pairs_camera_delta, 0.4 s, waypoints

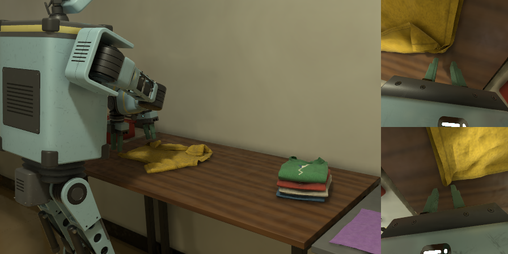R -331 94 1993, -4 97 22, 76 18 -63, 30. L -192 47 2155, 19 97 14, -73 4 68, 30. Base. Camera 1408, -5 -97 -26

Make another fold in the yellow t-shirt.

R: position x=+27 y=-42 z=-110 rotation rx=+4.9 ry=-17.7 rz=-6.9 | L: position x=-5 y=-109 z=-20 rotation rx=+8.3 ry=-19.7 rz=-3.0 | base forward=+0 left=+0 turn_left=+0.0
